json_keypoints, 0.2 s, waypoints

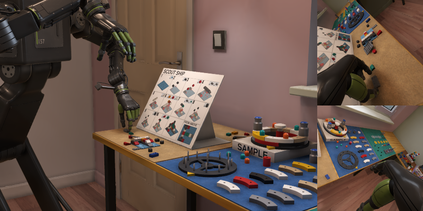R 492 -165 347, 0 0 -100, 100 0 0, 96, tips 15 -12 123, 21 106 124, 4 106 125, -13 107 122, -28 104 102. L 296 242 29, 0 1 -100, -86 51 0, 23, tips 15 -20 125, 15 -73 126, 6 -43 74, -10 -41 66, -21 -39 60. Base. Camera 1139 -1252 416, -41 89 -17, 91 42 -1
{"right": {"points": [492.6, -165.0, 466.9, 434.3, -165.0, 347.0, 550.3, -165.0, 346.8], "thumb": [15.0, -12.0, 123.1], "index": [21.1, 105.6, 124.2], "middle": [3.9, 106.3, 125.3], "ring": [-12.5, 106.7, 121.6], "little": [-28.2, 104.4, 102.2]}, "left": {"points": [295.1, 240.8, 148.8, 277.0, 252.8, 28.8, 314.2, 230.5, 28.8], "thumb": [14.5, -19.9, 124.7], "index": [15.0, -73.3, 125.7], "middle": [6.3, -43.3, 74.1], "ring": [-9.9, -40.5, 65.7], "little": [-21.0, -39.1, 59.8]}, "base": [0.0, 0.0, 0.000]}

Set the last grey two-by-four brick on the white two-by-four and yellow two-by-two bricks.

{"right": {"points": [492.5, -164.9, 466.9, 434.3, -164.9, 347.0, 550.3, -164.9, 346.8]}, "left": {"points": [294.3, 240.4, 136.7, 275.8, 252.3, 16.8, 313.3, 230.3, 16.7], "thumb": [14.7, -19.7, 124.8], "index": [14.9, -73.4, 125.7], "middle": [6.3, -43.3, 73.7], "ring": [-9.9, -40.5, 65.2], "little": [-20.7, -39.1, 59.9]}}
